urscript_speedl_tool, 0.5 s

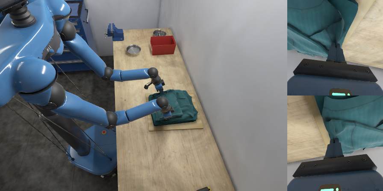R 210 997 543, 36 93 13, -16 -7 98, 4. L 168 993 753, 38 92 0, -15 7 99, 4. Base. Camera 1991, 2 81 58, 100 -3 0

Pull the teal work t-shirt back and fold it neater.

speedl(in_tool([-0.004, 0.002, -0.023, 0.00, 0.00, 0.00]), a=5) # right
rq_move(255) # right
speedl(in_tool([-0.004, -0.002, -0.018, 0.00, 0.00, 0.00]), a=5) # left
rq_move(247) # left
set_base([0.000, 0.000, 0.000])
